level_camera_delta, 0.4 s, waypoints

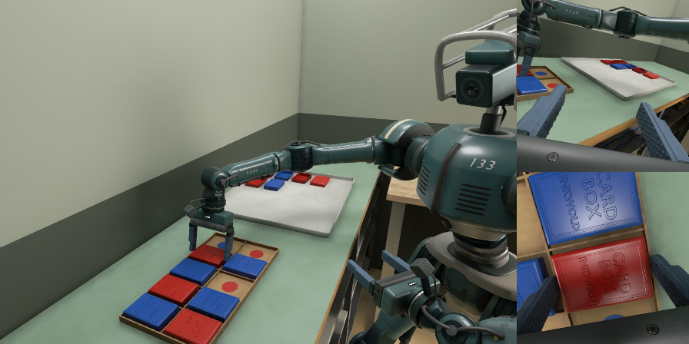R -138 519 780, -10 98 -19, -91 -1 42, 103. L 234 406 571, -38 0 93, 93 0 38, 80. Base. Camera 549, 0 34 94, 100 0 0

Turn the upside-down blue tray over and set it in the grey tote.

R505468515501508499500 L500500500 B500500500
